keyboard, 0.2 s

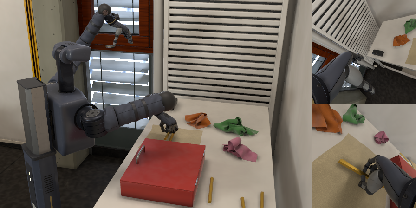R 78 919 1816, 0 100 0, 97 0 -26, 3, tips 19 33 107, 20 56 108, 7 45 62, -10 42 56, -22 42 51. L -192 477 2116, 0 100 0, -79 0 -61, 96, tips 15 12 123, 21 -106 124, 4 -106 125, -13 -107 122, -28 -104 102. Base. Camera 1747, 0 38 93, 100 0 0

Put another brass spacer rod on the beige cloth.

R> a1 f6 x3
